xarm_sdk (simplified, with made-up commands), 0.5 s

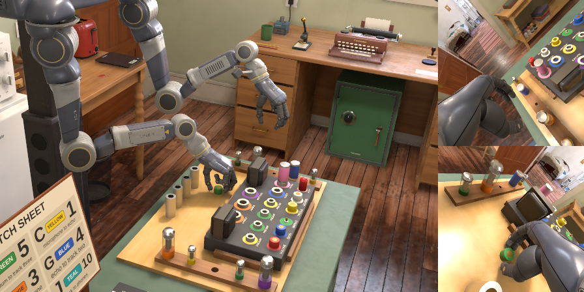R 414 54 873, 0 0 -100, 92 38 0, 31, tips 15 24 124, 23 70 125, 6 70 125, -10 40 66, -21 39 59. L 504 249 1031, 0 0 -100, -98 18 0, 44, tips 15 -17 125, 24 -76 125, 6 -76 125, -10 -40 66, -21 -39 60. Base. Camera 894 -1287 1754, -30 83 -46, 93 37 6
right.set_servo_cartesian([414.1, 54.1, 872.6, -180.0, 0.0, 112.6])
right.set_gripper_position(278)
right.move_thumb(14.9, 23.6, 124.4)
right.move_index(23.4, 70.2, 125.2)
right.move_middle(6.4, 69.7, 125.2)
right.move_ring(-9.7, 40.1, 66.1)
right.move_little(-21.1, 38.7, 59.1)
left.set_servo_cartesian([504.2, 248.9, 1030.8, 179.8, 0.0, -100.5])
left.set_gripper_position(387)
left.move_thumb(14.7, -17.5, 124.6)
left.move_index(24.0, -76.2, 125.1)
left.move_middle(6.3, -76.1, 125.4)
left.move_ring(-10.2, -40.2, 66.0)
left.move_little(-21.5, -39.1, 59.9)
base.move(0.0, 0.0, 0.0)

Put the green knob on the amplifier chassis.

right.set_servo_cartesian([414.1, 54.5, 872.0, -180.1, 0.0, 112.7])
right.set_gripper_position(160)
right.move_thumb(15.0, 28.5, 124.5)
right.move_index(23.4, 62.6, 125.2)
right.move_middle(6.3, 63.7, 125.3)
right.move_ring(-9.7, 40.1, 66.2)
right.move_little(-20.9, 38.8, 58.7)
left.set_servo_cartesian([589.7, 230.1, 973.3, 180.0, 0.0, -115.4])
left.set_gripper_position(386)
left.move_thumb(14.6, -17.0, 124.6)
left.move_middle(6.3, -75.9, 125.3)
left.move_ring(-10.0, -40.1, 66.7)
left.move_little(-20.3, -39.1, 59.6)
base.move(-0.1, 0.0, 0.0)
